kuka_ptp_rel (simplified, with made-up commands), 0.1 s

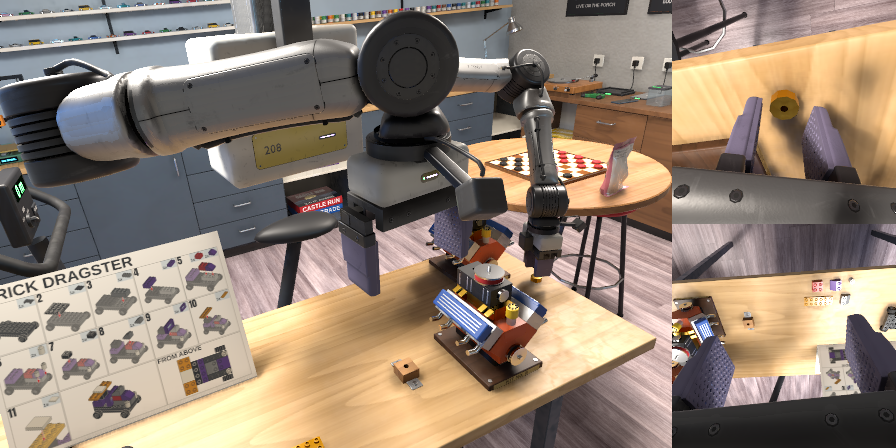R joints 100 28 -89 80 -83 97 -128, 603 -148 432, 0 0 -100, 0 -100 0, 94. L joints 74 79 -125 107 67 -44 102, 314 483 42, 0 0 -100, 89 -46 0, 36. Torso joints 575. Base. Camera 889 -380 645, -79 43 -43, 51 85 -8

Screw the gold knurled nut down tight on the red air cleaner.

; hold
